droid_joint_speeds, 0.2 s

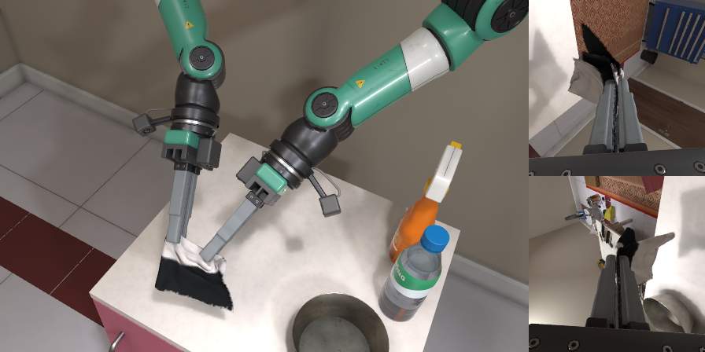R joints -53 -15 75 -75 -29 24, 276 -23 897, 79 27 -55, -60 17 -78, 3. L joints -45 -17 76 -77 -19 18, 277 31 896, 77 -32 -55, 61 11 79, 3. Torso joints 483. Base. Camera 586 215 1451, -62 -24 -74, -43 90 7

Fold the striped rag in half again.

[-0.04, 0.29, -0.83, -1.54, -0.39, 1.46, 0.95, -0.06, 0.31, -0.87, -2.12, -0.59, 2.02, 1.00, 0.000, 0.000, 0.000, 0.00]
